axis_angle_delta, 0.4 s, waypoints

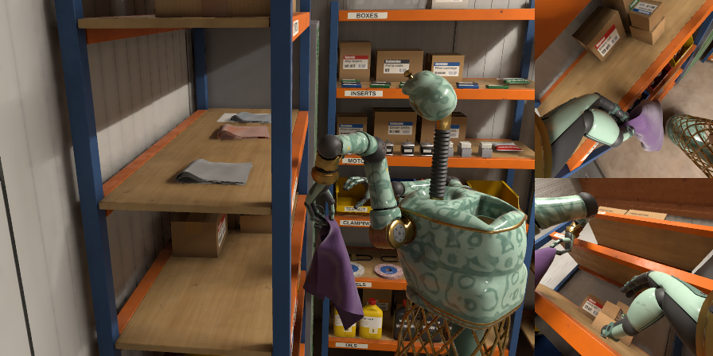R 342 35 1266, 5 90 -42, 22 40 89, 60, tips 13 3 105, 18 76 105, 4 76 105. L 123 363 1347, -31 -40 -87, -71 -51 49, 0, tips 14 -35 102, 18 -48 104, 4 -48 104. Camera -743 1250 1856, 74 -59 -31, -62 -78 -1

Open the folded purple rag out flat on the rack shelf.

right position: -3.7 1.1 -5.9; rotation: 0.43 -0.40 0.81 13.5; gripper: 6.0; thumb: 0.0 -0.1 0.0; index: -0.1 0.0 0.0; middle: 0.0 -0.1 0.0
left position: 1.8 -3.3 0.6; rotation: -0.14 0.25 -0.96 17.2; gripper: 0.0; thumb: 0.0 -1.2 -0.5; index: -0.1 1.0 -0.4; middle: 0.0 0.3 -0.1
